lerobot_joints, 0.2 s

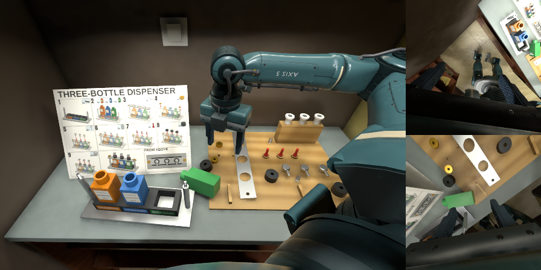R joints 94 72 -91 123 -86 95 -65, 360 -302 201, -4 -3 -100, -89 -44 5, 68. L joints -11 140 49 91 -36 110 -141, 331 253 542, 0 0 -100, 0 -100 0, 110. Torso joints 465. Base. Head -35 41. Camera 98 -48 550, 61 -43 -66, -58 -82 0
{"right_j1.pos": 94.0, "right_j2.pos": 71.7, "right_j3.pos": -90.6, "right_j4.pos": 123.0, "right_j5.pos": -86.3, "right_j6.pos": 94.9, "right_j7.pos": -65.1, "right_grip.pos": 62, "left_j1.pos": -10.5, "left_j2.pos": 140.2, "left_j3.pos": 48.9, "left_j4.pos": 90.6, "left_j5.pos": -36.0, "left_j6.pos": 110.3, "left_j7.pos": -141.4, "left_grip.pos": 100, "t1.pos": 464.8, "forward.pos": 0.0, "left.pos": 0.0, "turn_left.pos": 0.0, "pan.pos": -35.2, "tilt.pos": 41.3}

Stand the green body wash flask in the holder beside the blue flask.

{"right_j1.pos": 91.7, "right_j2.pos": 69.8, "right_j3.pos": -91.0, "right_j4.pos": 120.4, "right_j5.pos": -85.7, "right_j6.pos": 94.0, "right_j7.pos": -44.7, "right_grip.pos": 63, "left_j1.pos": -10.5, "left_j2.pos": 140.2, "left_j3.pos": 48.9, "left_j4.pos": 90.6, "left_j5.pos": -36.0, "left_j6.pos": 110.3, "left_j7.pos": -141.4, "left_grip.pos": 100, "t1.pos": 464.8, "forward.pos": -0.2, "left.pos": -0.1, "turn_left.pos": 0.0, "pan.pos": -35.0, "tilt.pos": 41.3}
